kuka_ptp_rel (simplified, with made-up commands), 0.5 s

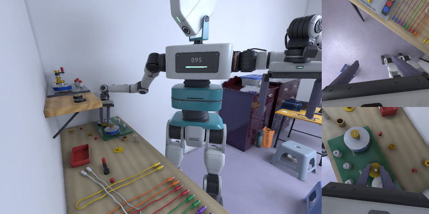R joints -46 28 81 72 74 -92 88, 19 -671 45, 39 12 -91, 27 -96 -1, 36. L joints 99 72 -79 123 -76 105 -127, 349 311 318, 0 0 -100, 0 -100 0, 128. Torso joints 389. Base. Camera 935 51 515, -91 -27 -32, -28 96 -3

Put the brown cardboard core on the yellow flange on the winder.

R: PTP_REL {A1 -1.94, A2 -0.07, A3 2.40, A4 4.53, A5 1.47, A6 -3.15, A7 3.13}
R: GRIP(50.9)
